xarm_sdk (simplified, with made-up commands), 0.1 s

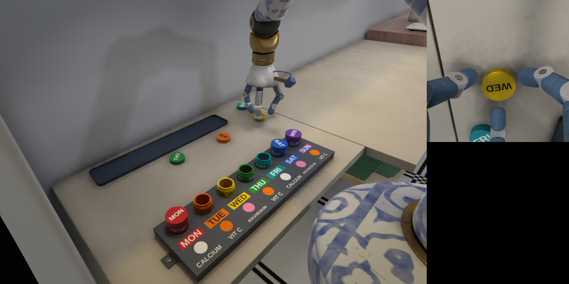R 558 -228 25, 0 0 -100, 50 86 0, 48, tips 0 -32 147, 28 16 147, -27 16 146. Base. Camera 132 347 395, 62 -55 -56, -69 -72 -5
arm.set_servo_cartesian([558.2, -227.7, 24.7, -179.7, 0.1, 149.7])
arm.set_gripper_position(288)
arm.move_thumb(0.0, -32.2, 146.9)
arm.move_index(27.9, 16.3, 147.0)
arm.move_middle(-27.4, 16.1, 146.2)
base.move(0.0, 0.0, 0.0)

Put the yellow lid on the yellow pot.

arm.set_servo_cartesian([558.3, -227.6, 15.5, -179.8, 0.2, 149.7])
arm.set_gripper_position(229)
arm.move_thumb(0.0, -26.3, 146.9)
arm.move_index(23.0, 13.3, 147.0)
arm.move_middle(-23.8, 14.0, 146.8)
base.move(-0.1, -0.2, 0.0)
